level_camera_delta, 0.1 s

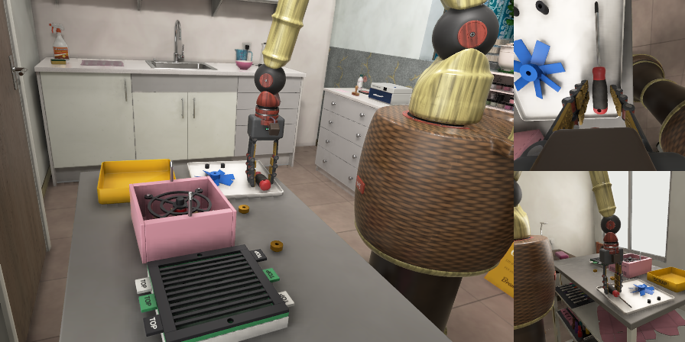R 42 406 962, -1 100 0, 96 1 27, 46. Camera 434, 3 37 93, 100 -7 0

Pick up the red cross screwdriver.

R500500500500500500482
